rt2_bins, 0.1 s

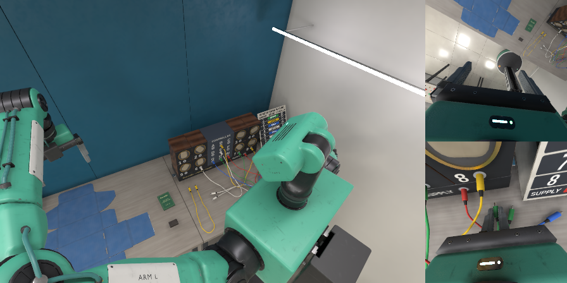R 531 -635 23, 55 -15 -82, -26 -96 1, 11. L 529 397 780, 0 0 -100, 0 -100 0, 110. Base. Camera -34 391 1283, 50 -50 -70, -70 -71 1

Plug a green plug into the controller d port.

0 122 123 143 128 128 128 255 128 128 128 128 128 128 0 128 128 128
